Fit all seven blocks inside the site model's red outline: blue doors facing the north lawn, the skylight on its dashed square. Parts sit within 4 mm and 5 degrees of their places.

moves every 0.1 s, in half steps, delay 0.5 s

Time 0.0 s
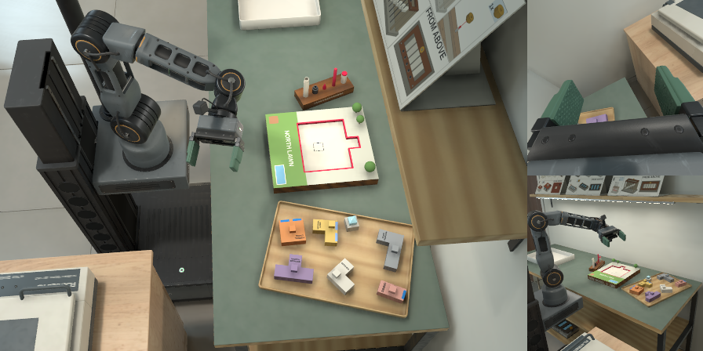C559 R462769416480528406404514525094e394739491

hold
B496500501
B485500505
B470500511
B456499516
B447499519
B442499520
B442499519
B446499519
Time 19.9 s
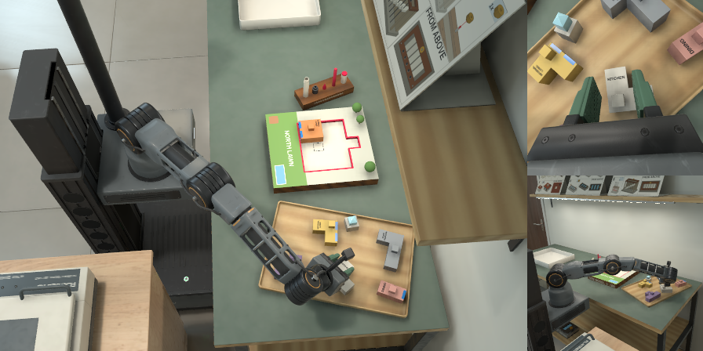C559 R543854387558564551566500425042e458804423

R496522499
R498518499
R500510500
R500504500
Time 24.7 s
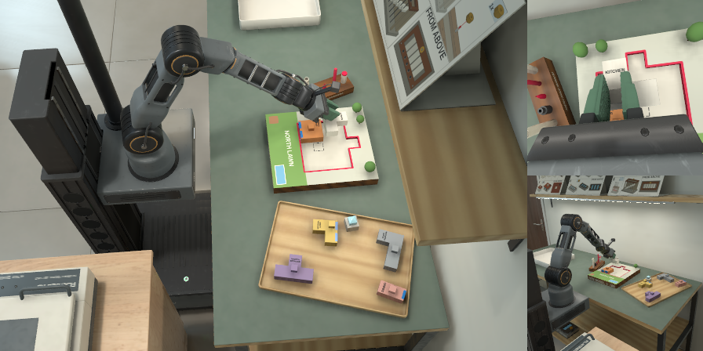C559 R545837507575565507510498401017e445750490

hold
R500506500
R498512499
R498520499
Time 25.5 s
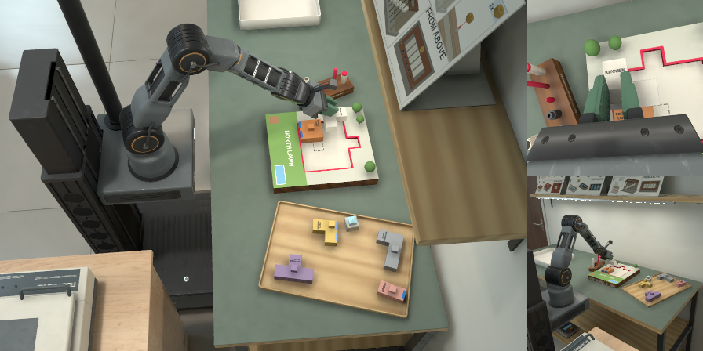C559 R546841511576565507508501400017e447752491

R494516498
R496514499
R500512500
R500512500
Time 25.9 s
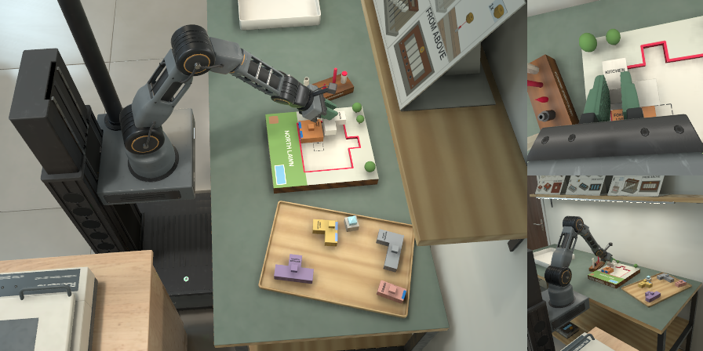C559 R546845511576564506508500400017e450754492

R500510500
R500508500
R501508502
R502508501
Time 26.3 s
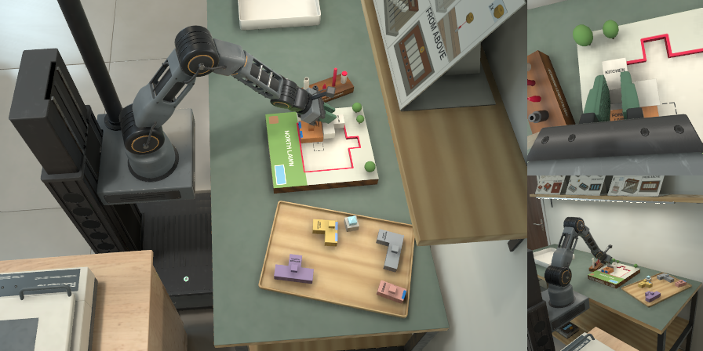C559 R545850511576564506508500400017e452756493

R502506501
hold
R500500500
hold
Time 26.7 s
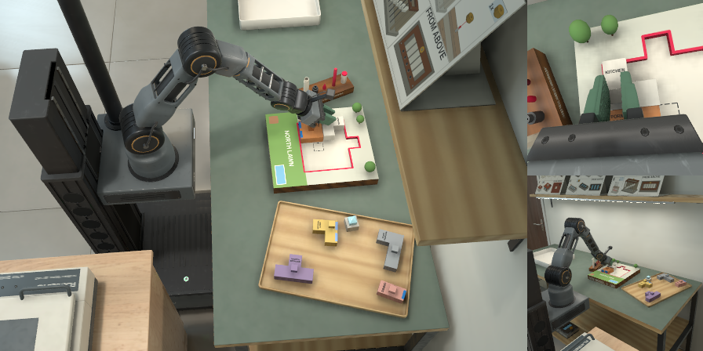C559 R545852511576564506508500400017e453757493

hold
R500500500500500500510
R500500500500500500509
hold
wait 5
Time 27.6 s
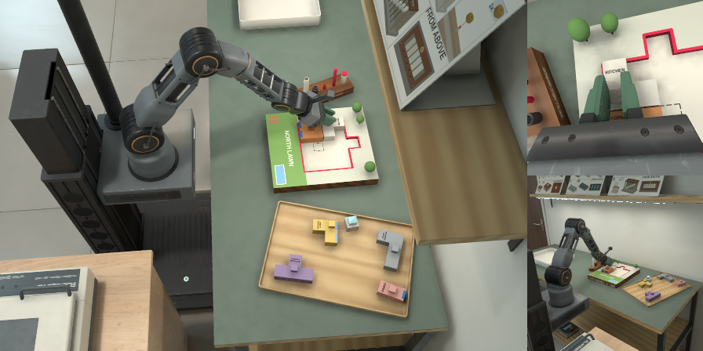C559 R545853511576564506508500400017e454757494

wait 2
R500488500
R499474498
R495460482500502500500
R491456462498504499516
R485468432495508505500
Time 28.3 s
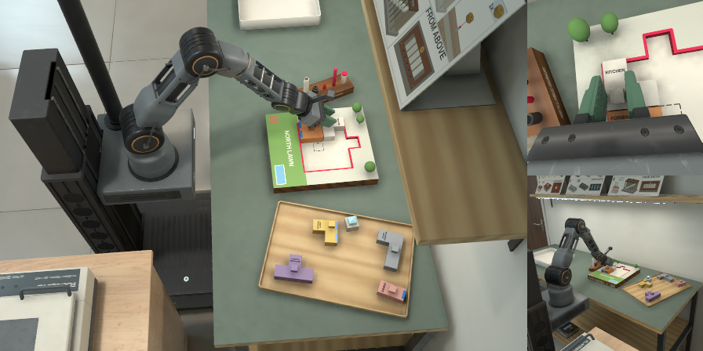C559 R545853511576564506508500400026e454757494

R477484407493514511500
R472494395494514513500
R471500393494512513500
R473504391496512514500
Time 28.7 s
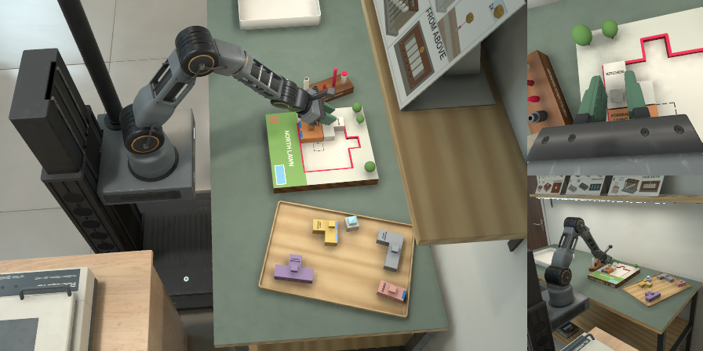C559 R545848509576564505507500400026e451754492

R473504391499510512500
R471504393501508513500
R470502395501506511500
R472504395504504509500
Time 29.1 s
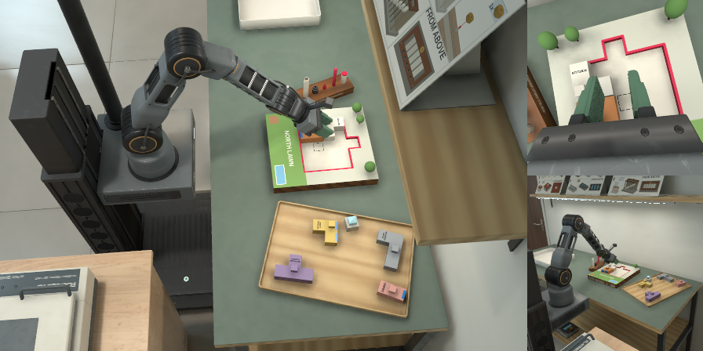C559 R539843489572570496498496400042e444749483

R472504395505502505500
R473502393504500501500
R474500396505500497500
R476500396503500495500
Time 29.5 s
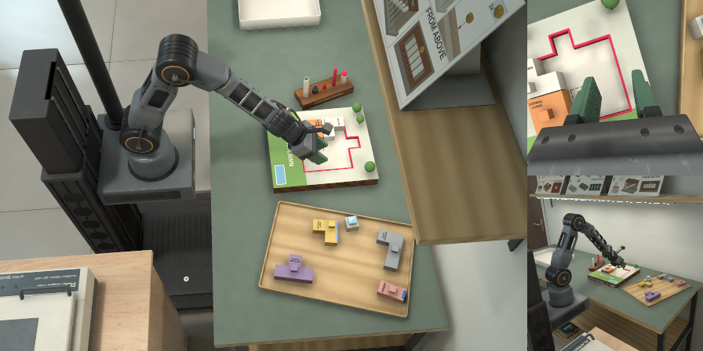C559 R534844469566575491493495400042e441747477

R476500396503502495500
R474500396502502494500
R477500394500504494500
R477502394498506493500
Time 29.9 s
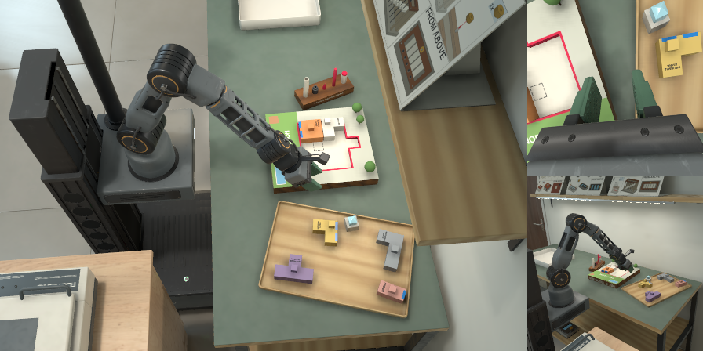C559 R527844443562578493491498400042e439747466

R476502396496506491500
R476508398496506493500
R477518403497506495500
R482530423
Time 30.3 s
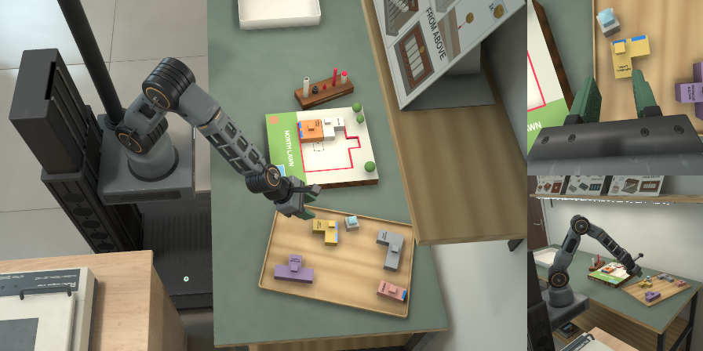C559 R522844424565576495491501400042e438749459

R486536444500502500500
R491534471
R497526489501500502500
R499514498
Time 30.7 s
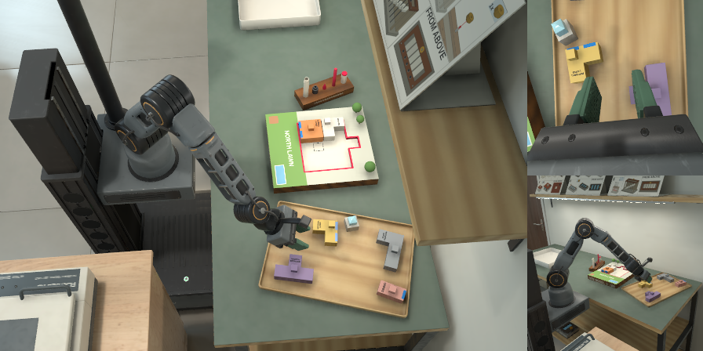C559 R516845398569571490486499401042e438754446

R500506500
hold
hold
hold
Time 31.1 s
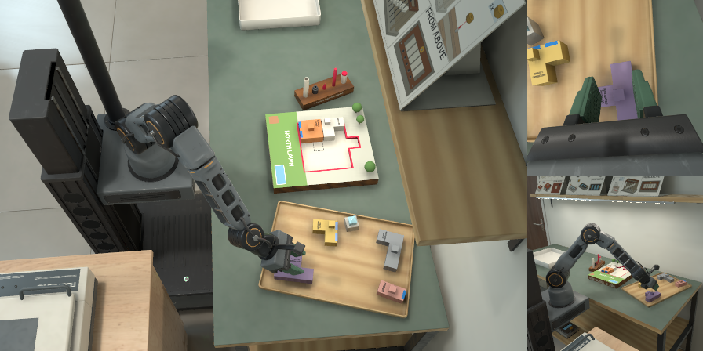C559 R514852388569571489485500401042e439758440

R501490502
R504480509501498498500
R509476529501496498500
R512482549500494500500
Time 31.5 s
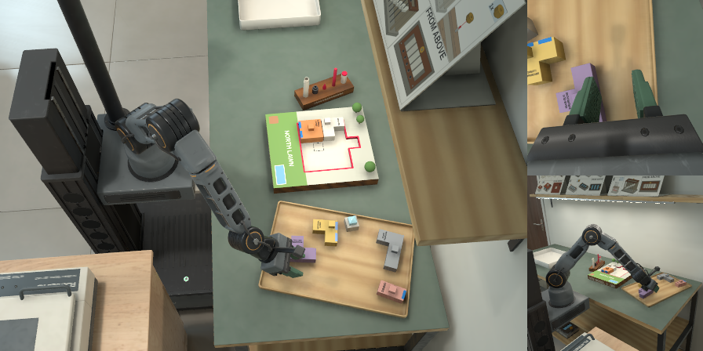C559 R514854388569572490486500401042e440759439

R515490558499492502500
R515502558500492500500
R512510540500494500500
R506514522
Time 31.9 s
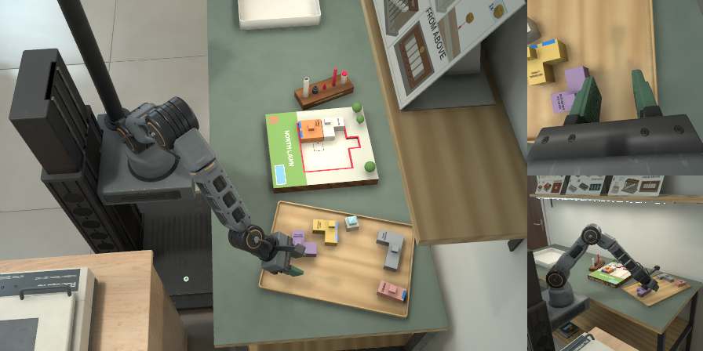C559 R514852389569572490486500401042e440758440

R502510509
R499504502500498500500
hold
hold
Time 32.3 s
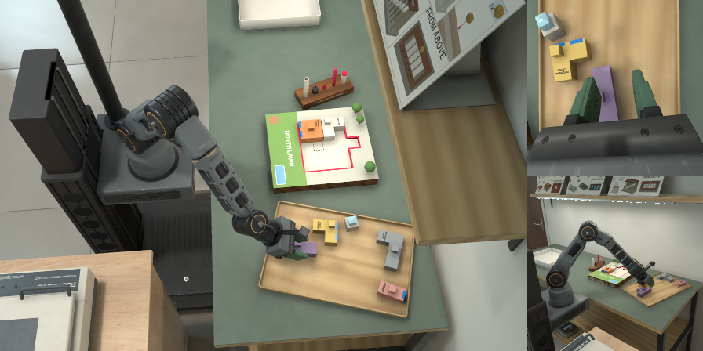C559 R517849400570572494491500400042e440755446

R497506510
R497512518499498502500
R499520520
R499526518
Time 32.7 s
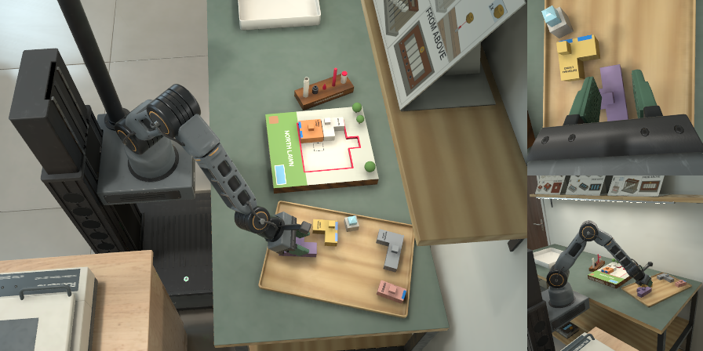C559 R518851403569572495493500400042e441755446

R498528514
R498522508498498499500
R499516504
R500512500500500500500
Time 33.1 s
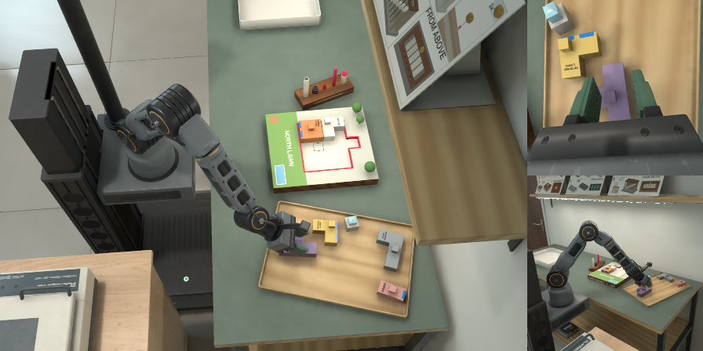C559 R518853405569572495494500400042e441755447

R500506500
hold
hold
R500500500500500500460
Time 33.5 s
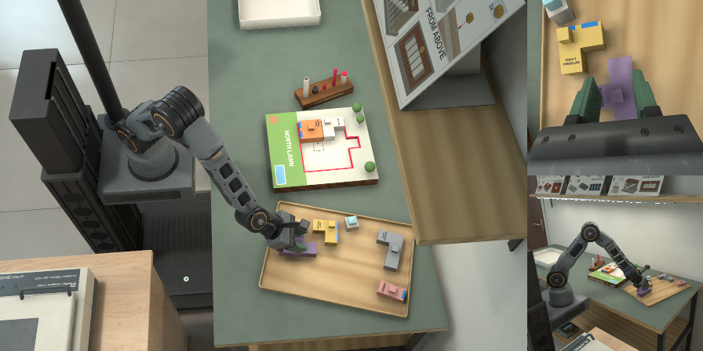C559 R517858408569572495494499400042e443757446

R500500500500500500460
R500500500500500500460
hold
hold
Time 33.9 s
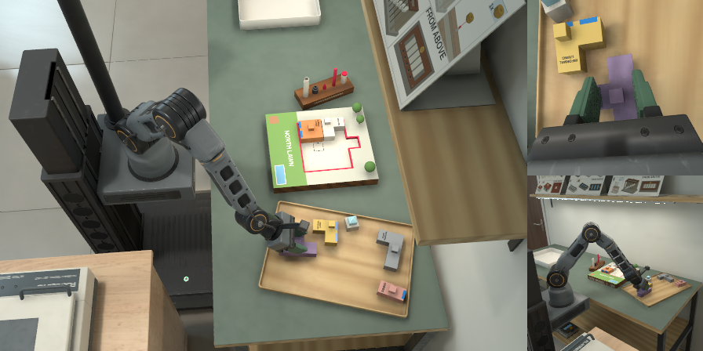C559 R517860408569572495494499400042e444758446

R500500500500500500464
hold
hold
hold
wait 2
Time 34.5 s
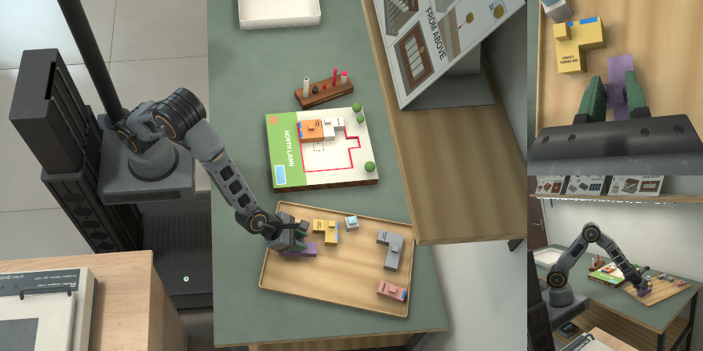C559 R517860408569572495494499400018e444758446

hold
R500486500
R500472500
R500454500500506500500
R501442502498512499500
R508432515498522499500
R518430532498532499500
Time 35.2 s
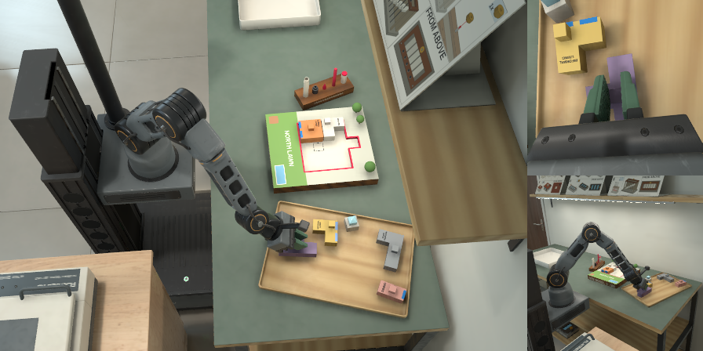C559 R517859408569572495494499400017e444758445

R529440555500538500500
R536452574502538501500
R541468586502538501500
R542478590501536502500
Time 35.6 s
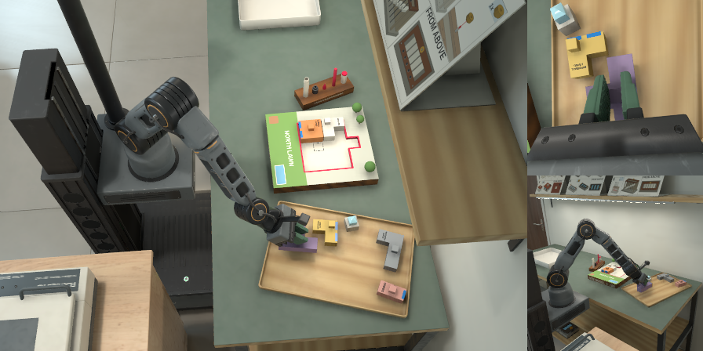C559 R518847409569572488485498401017e438751453

R542488590501536502500
R540496590502538501500
R541500588502538501500
R539500585499536502500
